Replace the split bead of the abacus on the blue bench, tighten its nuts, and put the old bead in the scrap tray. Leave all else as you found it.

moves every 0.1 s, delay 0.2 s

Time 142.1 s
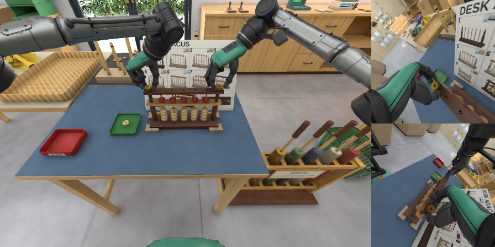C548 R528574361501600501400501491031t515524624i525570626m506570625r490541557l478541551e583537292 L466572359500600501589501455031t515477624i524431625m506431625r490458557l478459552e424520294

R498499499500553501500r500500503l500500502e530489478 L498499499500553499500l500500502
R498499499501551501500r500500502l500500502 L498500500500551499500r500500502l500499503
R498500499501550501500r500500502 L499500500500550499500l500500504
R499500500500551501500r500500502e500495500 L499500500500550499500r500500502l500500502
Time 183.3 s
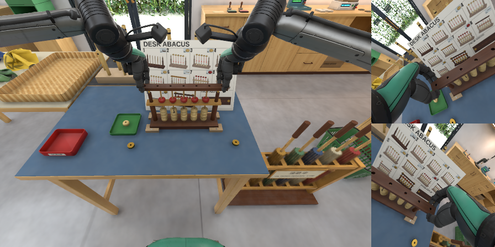C548 R528568351500600500500500600023t515527624i523565625m506565625r489543556l478542551e601533281 L465566349500600500500500400023t515473624i523434625m506435625r490457556l478459551e393520276

R500512448 L500512448e486504481
R500527458 L500528457
R500541470 L500542469
R500550483e506516493 L500551483
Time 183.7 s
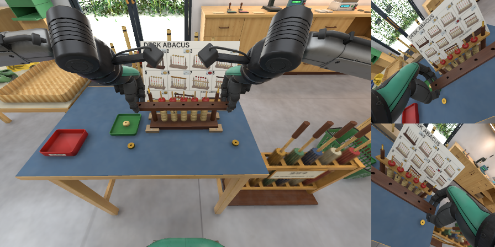C547 R528570329500600501500499600023t515527624i523565625m506565625r489543556l478542551e608534274 L465569327500600501500501400023t515473624i523434625m506435625r490457556l478459551e385521268

R500554492e502517496 L500554492
R500554497e500519498 L499554497499500501500
R500551499e498520499 L499552499
R500546500e498518500 L499547499
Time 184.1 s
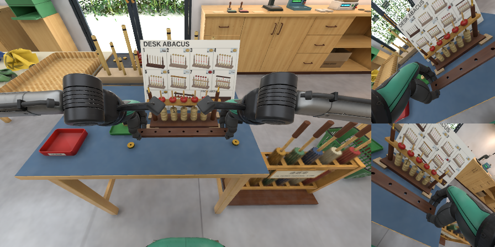C548 R528589320500600500500500600023t515527624i523565625m506565625r489543556l478542551e611540271 L465588318500600500500500400023t515473624i523434625m506435625r490457556l478459551e383529267

R500540500e497516500 L499541499
R500533500e497513500 L499533499
R500526500e498510500 L499526499
R501519500 L499519500
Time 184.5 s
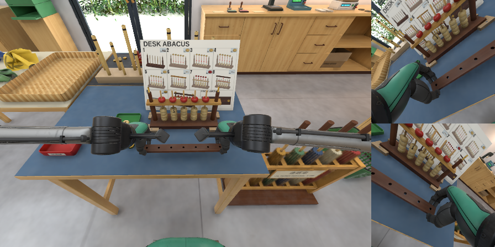C548 R528609320500600499500501600023t515527624i523565625m506565625r489543556l478542551e610547271 L465608318499600499500499400023t515473624i523434625m506435625r490457556l478459551e385536270

R501513500 L499513500
R501507500 L500507500
hold
hold
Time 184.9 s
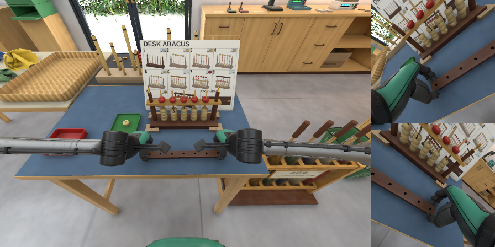C548 R528617320500600499499501600023t515527624i523565625m506565625r489543556l478542551e609551271 L465616318500600499500499400023t515473625i523434625m506435625r490457556l478459551e386540271

hold
L500500500
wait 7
R500500500500501500500t500509498i500496499m500494498 L500501500t501490497i500504499m500507497
Rt500503500i500499500m500498500 L499501500500501500500t500497500i500501500m500502500
Rt500499500i500501500m500501500 Lt500501500i500499500m500499500
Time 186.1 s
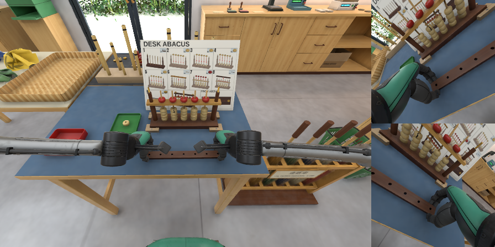C548 R528618320500600499500501600023t515527624i524565625m506565625r489543556l478542551e609551271 L465617318500600500500500400023t515473624i523434625m506435625r490457556l478459551e386540271

R500498500t500499500i500502500m500502500 L499500499t500501500i500498500m500498500
R500489500t500499500i500502500m500502500 L500491499t500502500i500498500m500498500
R500477501t500498500i500503500m500502500 L500478501t500502500i500497500m500497500
R500466505t500494500i500506500m500506500r500499502l500499501 L501465506t500506500i500494500m500494500r500501502l500501502
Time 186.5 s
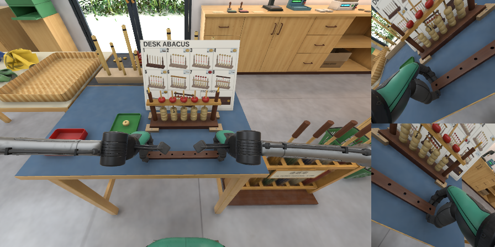C548 R528618320500600499501501600027t515525625i524567625m507567625r489543556l478542551e609551271 L464617318499600500499500400026t515474625i523433625m506433625r490457556l478459551e386540271

R500458510i500506500m500506500r500499504l500498504 L501458511m500493500r500502504l500501503
R500454516r500498507l501497504e499480506 L501454517r500501503e500479499
R500453521t500499500l501499505e497479508 L500452522500499500500m500498500r500501506l501501505e502478501
R499452524r500500504e495480509 L501451524i500499500e504480502
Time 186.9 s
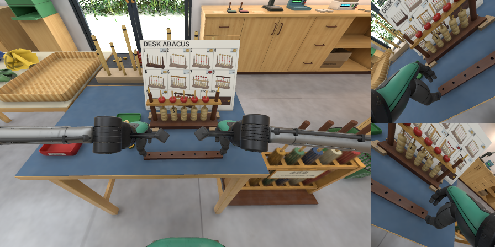C548 R528605322500600500501500600037t515520625i524572625m507572625r490541558l478541552e610547271 L465604320499600500499500400037t515479625i524427625m506427625r490458558l478460553e385535270

R499452524r500500502l500501503 L501451525r500500504l501500504e504482503
R500452524r500500502l500500502 L501452526r500500502l500500502e505481504
R500455526r500500502 L500454527500500499500r500500502l500500502
R500460532l501500501 L500459532
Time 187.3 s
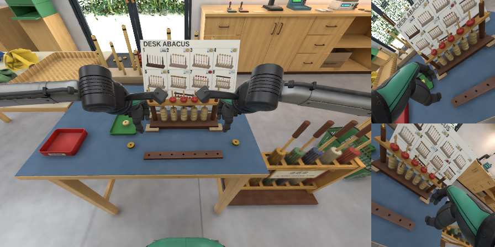C548 R528585331500600500501500600040t515519624i524574625m507574626r490541564l478540557e608539274 L465584329499600500499500400040t515481625i524426625m506425625r490459564l479461558e386527270

R499466539500499500500l501500501 L500466539r500501501
R500479546 L500480546
R500493548e480495516 L500494548e520496519
R500514538 L500514538
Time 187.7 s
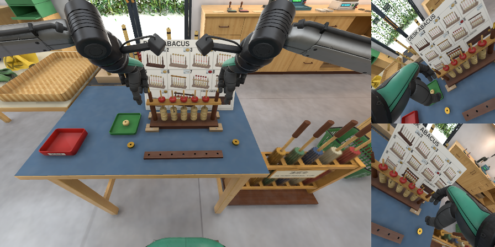C548 R528568344500600499500501600040t515519624i524574625m507574626r490541566l479539559e603533280 L465567343500600499499499400040t515481625i524426625m506425625r490459566l479461560e390521274

R500530524 L499530524
R500540510 L499539510
R500538503 L499539502
R500533499 L500534499
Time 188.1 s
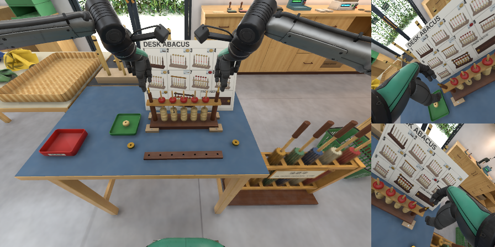C548 R528572360500600498500502600040t515519624i524574625m507574626r490541566l479539560e596534285 L465571358500600498499498400040t515481625i524426625m506425625r490460566l479461560e397522281

R500528499 L499528499501500501500e500507501
R500520499 L500521499
R501514499 L500514499
R501508499 L500508499
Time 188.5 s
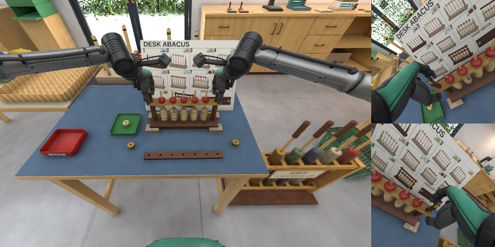C548 R528586361500600499500501600040t515519624i524574625m507574626r490541566l479539560e597540285 L465585359500600499499499400040t515481625i524426625m506425625r490460566l479461560e397528282

hold
hold
hold
hold
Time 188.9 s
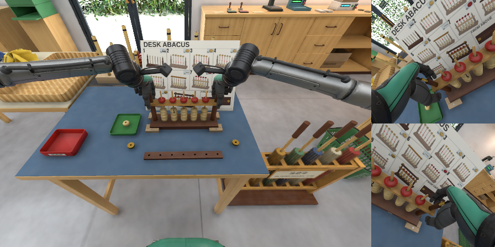C548 R528590361500600499500501600040t515519624i524574625m507574626r490541566l479539560e597542284 L465589359499600500499500400040t515481625i524426625m506425625r490460566l479461560e397529282

Rt500506500i500495500m500494500 Lt500494500i500504500m500505500
R500500500500501500500
Rt500505500i500495500m500494500 L501499500t500495500i500504500m500505500
R499500500500500500500t500505500i500495500m500494500 Lt500495500i500504500m500505500
R500499500t500504500i500495500m500494500 Lt500495500i500504500m500505500
Rt500502500i500495500m500500499 Lt499495500i500504500m500506500
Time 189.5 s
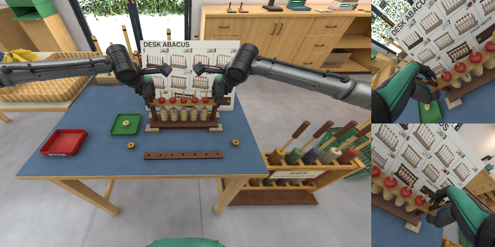C548 R528590361500600499501501600028t515525625i524568625m507568626r490541566l479539560e597542284 L465589359499600500499500400029t516475625i524430625m506431626r490460566l479461560e397529282

Rt500504499i500498499m499497498 Lt500500499i500504500m500500499
Rt501510498i499497499m499494498r500500498l500500498 Lt500495499i500501500m500503499
Rt501515496i499494498m499492498r500500497 Lt501489497i500502499m500505498r500499498l500500498
Ri499493498m500492497l501500497 Lt501484496i499505499m500508498r500500497l501500497
Rt501515496i499492498m500491497r500500497 Lt501484496i499506498m500508497r500500497
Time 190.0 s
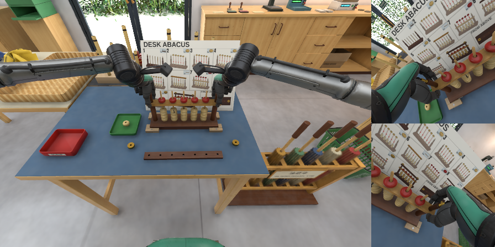C548 R528590361500600499500501600024t515527625i524566625m506566626r490541565l479539558e597542284 L465589359499600500499500400025t515473625i524433626m506433626r490460566l479461560e397529282

Rr500500497l501501498 Li499507498r500500497l501499497
Rl500500498 Lr500500497
R500496499r500500497l500500498 L500496500m499508497r500500497l500500498
R500492499 L500492500r500500497l500500498
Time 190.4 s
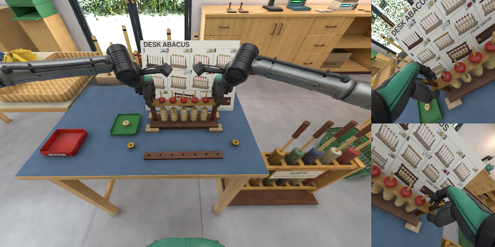C548 R528590361500600499500501600023t515528624i524566625m507566626r490540561l479540555e597542284 L465589359499600500499500400023t515472624i524434625m507434626r490460562l479460556e397529282

R500487499r500501497l500501498e500492501 L500486499
R500483499e500490501 L500483499r500499497l500499498
R500479500 L500479499
R500476500r500501498l500501498 L499476500
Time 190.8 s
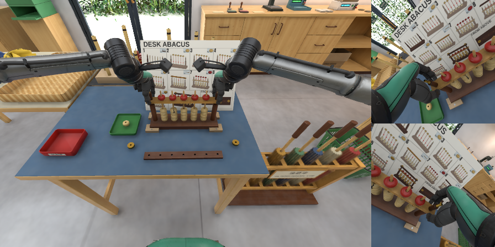C548 R528587361500600499500501600023t515528624i524566625m507566626r490541558l478540553e597540284 L465585359499600500499500400023t515472624i524434625m506434626r490460559l479460553e397528282

R500476500 L500477500r499499499l500499499
R500478499 L500478500
R500481500 L500480500e500490498
R500483500 L500482500r500498499l500500499
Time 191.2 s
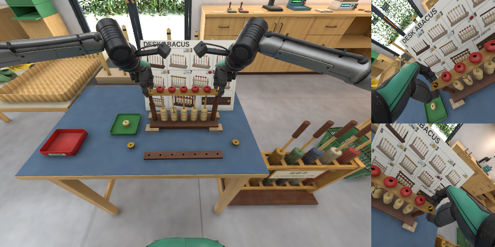C548 R528577361500600499500501600023t515528625i524566625m507566626r490542556l478541551e597537285 L465576359499600500499500400023t515472624i524434625m506434626r490459557l478459552e397525281

R500485500 L500485500
R500488500 L500488500
R500493499 L500493500
hold
